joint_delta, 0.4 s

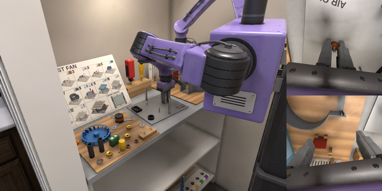R joints 161 24 -9 117 -16 -50 18, 432 -362 172, 0 0 -100, 0 100 0, 94. L joints 96 -15 59 72 -53 -73 87, 417 -143 23, 1 0 -100, 25 97 0, 16. Torso joints 803. Base. Camera -16 702 522, 51 -74 -44, -84 -55 -5

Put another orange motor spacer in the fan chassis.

L507503504505505496501511 B500500500
